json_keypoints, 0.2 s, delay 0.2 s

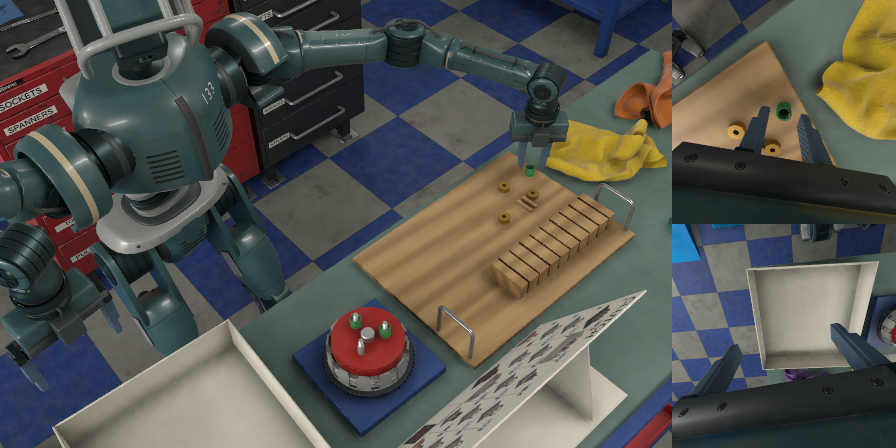R 360 -389 1187, 0 0 -100, 0 100 0, 110. L 495 589 915, 0 0 -100, 78 63 0, 36. Base. Camera 1023 -509 2032, -49 46 -74, 73 68 -6
{"right": {"points": [360.0, -389.4, 1306.9, 360.1, -454.3, 1186.8, 360.1, -324.3, 1187.0]}, "left": {"points": [495.3, 589.0, 1034.5, 516.9, 606.3, 914.4, 473.5, 571.2, 914.6]}, "base": [0.0, 0.0, 0.000]}

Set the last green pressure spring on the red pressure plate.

{"right": {"points": [360.2, -389.2, 1307.0, 360.3, -454.1, 1186.9, 360.3, -324.1, 1187.0]}, "left": {"points": [495.2, 589.3, 1009.5, 516.8, 606.7, 889.5, 473.5, 571.5, 889.6]}, "base": [0.1, 0.3, 0.000]}
